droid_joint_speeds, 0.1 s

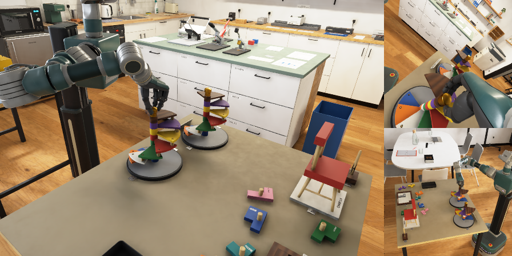R joints 137 86 -122 112 -57 76 136, 407 -287 234, 0 0 -100, 35 94 0, 24, tips 6 28 123, 26 66 125, 7 68 126, -10 43 56, -22 42 51. Torso joints 683. Base. Camera 702 -1095 623, -16 86 -48, 98 21 4

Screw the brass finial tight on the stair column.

[0.04, -0.03, 0.07, 0.00, 0.04, 0.07, 0.07, 0.70, 0.000, -0.028, 0.000, 0.008, 0.022, 0.001, 0.001, 0.018, 0.000, 0.000, 0.000, 0.000, 0.000, 0.000, 0.000, 0.000, 0.000, 0.000, 0.00]
